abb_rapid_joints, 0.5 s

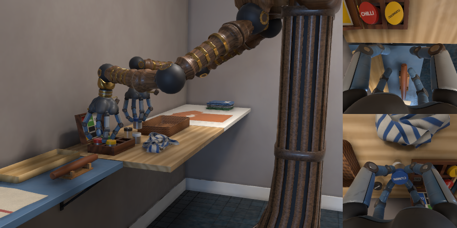R joints 18 59 -78 83 57 -97 16, 701 13 135, -1 -1 -100, 72 69 -2, 43, tips 0 -31 178, 30 0 178, 0 32 178, -32 0 178. L joints 60 59 -89 94 56 -87 77, 713 361 111, 12 0 -99, -72 -69 -9, 79, tips 0 50 179, 49 0 179, 0 -49 179, -49 0 178. Torso joints 465. Base. Camera -209 1913 494, 35 -92 -16, -93 -36 1
T_ROB_R: MoveAbsJ [18.3,58.5,-78.0,83.1,57.2,-97.2,15.7], vmax, fine, tool0;
T_ROB_R: g_MoveTo 42.9;
T_ROB_R: Set_thumb [0.0,-30.9,177.7];
T_ROB_R: Set_index [30.2,-0.4,177.7];
T_ROB_R: Set_middle [-0.1,31.6,177.8];
T_ROB_R: Set_ring [-32.1,-0.3,177.9];
T_ROB_L: MoveAbsJ [60.4,59.4,-89.2,94.4,55.6,-86.8,76.8], vmax, fine, tool0;
T_ROB_L: g_MoveTo 79.5;
T_ROB_L: Set_thumb [0.0,49.9,178.8];
T_ROB_L: Set_index [49.3,0.4,178.7];
T_ROB_L: Set_middle [0.1,-49.2,178.7];
T_ROB_L: Set_ring [-49.0,0.5,178.4];
Set_torso [464.6];
Set_base [0.0,0.0,0.0];

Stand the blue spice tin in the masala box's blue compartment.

T_ROB_R: MoveAbsJ [4.2,60.8,-74.8,66.8,57.2,-90.9,14.5], vmax, fine, tool0;
T_ROB_R: g_MoveTo 27.9;
T_ROB_R: Set_thumb [0.0,-25.6,175.1];
T_ROB_R: Set_index [20.7,-0.1,173.4];
T_ROB_R: Set_middle [-0.1,22.2,173.4];
T_ROB_R: Set_ring [-22.1,0.1,173.3];
T_ROB_L: MoveAbsJ [60.4,59.4,-89.2,94.5,55.6,-86.9,77.0], vmax, fine, tool0;
T_ROB_L: g_MoveTo 79.4;
T_ROB_L: Set_thumb [0.0,49.4,179.2];
T_ROB_L: Set_index [49.4,0.4,178.6];
T_ROB_L: Set_middle [0.1,-49.1,178.2];
T_ROB_L: Set_ring [-49.5,0.5,178.0];
Set_base [0.0,-0.1,0.0];
